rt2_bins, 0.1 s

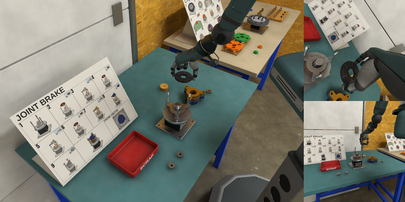R 292 442 207, 9 -2 -100, 37 93 2, 44, tips 15 6 124, 15 86 125, 6 44 63. Base. Camera -464 643 790, 73 -7 -69, -10 -100 0

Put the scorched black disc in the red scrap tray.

0 115 141 128 128 129 136 176 128 128 128 128 128 128 128 128 128 128 128 128
